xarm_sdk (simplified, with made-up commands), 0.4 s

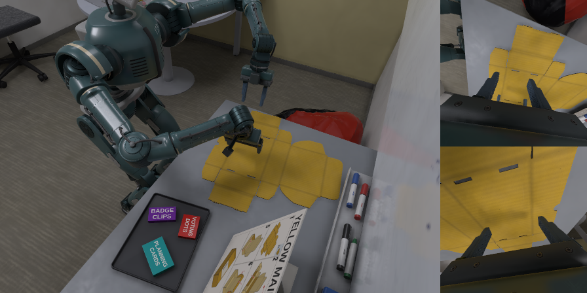R 528 -39 799, -6 40 -92, -99 -13 0, 100. L 480 128 868, 3 -25 -97, 99 12 0, 60. Base. Camera 773 -712 1531, -31 62 -72, 88 47 3
right.set_servo_cartesian([527.8, -39.4, 799.4, 179.8, 23.8, -82.6])
right.set_gripper_position(770)
left.set_servo_cartesian([479.6, 128.3, 867.6, 179.8, 14.9, 96.6])
left.set_gripper_position(460)
base.move(0.0, 0.0, 0.0)

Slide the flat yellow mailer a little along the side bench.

right.set_servo_cartesian([526.5, -21.9, 756.4, 180.2, 25.3, -82.4])
left.set_servo_cartesian([487.1, 137.3, 866.6, 179.9, 16.0, 95.6])
